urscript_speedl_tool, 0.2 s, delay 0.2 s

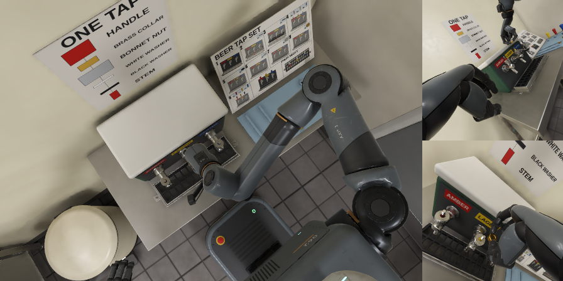R -47 1070 141, 0 100 1, -55 -1 84, 4, tips 16 32 107, 25 59 109, 6 45 63, -13 42 57. L -259 1130 -201, 6 85 53, -6 53 -84, 22, tips 17 -27 123, 25 -66 124, 6 -66 125, -14 -66 121. Base. Camera 2107, 0 98 19, 100 0 0

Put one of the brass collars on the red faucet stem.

speedl(in_tool([0.179, 0.012, 0.023, 0.00, -0.01, -0.07]), a=5) # right
rq_move(255) # right
set_thumb([0.007, -0.002, -0.002]) # right
set_index([0.005, -0.001, -0.006]) # right
set_middle([0.000, 0.000, 0.000]) # right
set_ring([0.000, 0.005, 0.000]) # right
speedl(in_tool([0.000, 0.000, 0.000, 0.00, 0.00, 0.00]), a=5) # left
rq_move(196) # left
set_thumb([0.000, 0.000, 0.000]) # left
set_index([0.000, 0.000, 0.000]) # left
set_middle([0.000, 0.000, 0.000]) # left
set_ring([0.000, 0.000, 0.000]) # left
set_base([0.000, 0.000, 0.00])
